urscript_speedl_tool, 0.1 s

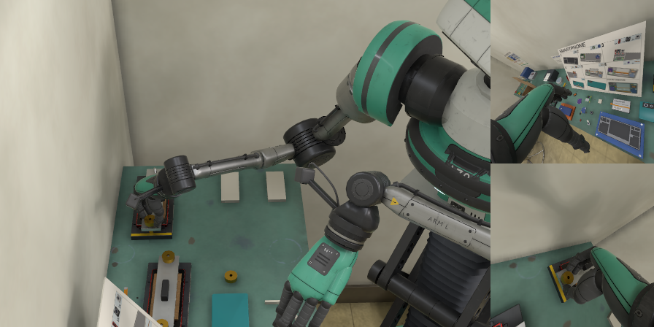R -205 1124 1068, -1 100 -1, -64 0 77, 28, tips 14 25 124, 24 68 126, 6 69 126, -10 43 56, -22 42 51. L 96 870 632, 0 100 0, 68 0 73, 96, tips 15 12 123, 21 -106 124, 4 -106 125, -13 -107 122, -28 -104 102. Base. Camera 1183, 0 67 74, 100 -1 0

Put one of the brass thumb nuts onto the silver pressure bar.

speedl(in_tool([-0.004, 0.003, 0.003, 0.00, 0.01, 0.04]), a=5) # right
rq_move(172) # right
set_thumb([0.000, 0.000, 0.000]) # right
set_index([0.000, 0.000, 0.000]) # right
set_middle([0.000, 0.000, 0.000]) # right
set_ring([0.000, 0.000, 0.000]) # right
set_little([0.000, 0.000, 0.000]) # right
speedl(in_tool([0.000, 0.000, 0.000, 0.00, 0.00, 0.00]), a=5) # left
rq_move(0) # left
set_thumb([0.000, 0.000, 0.000]) # left
set_index([0.000, 0.000, 0.000]) # left
set_middle([0.000, 0.000, 0.000]) # left
set_ring([0.000, 0.000, 0.000]) # left
set_little([0.000, 0.000, 0.000]) # left
set_base([0.000, 0.000, 0.00])
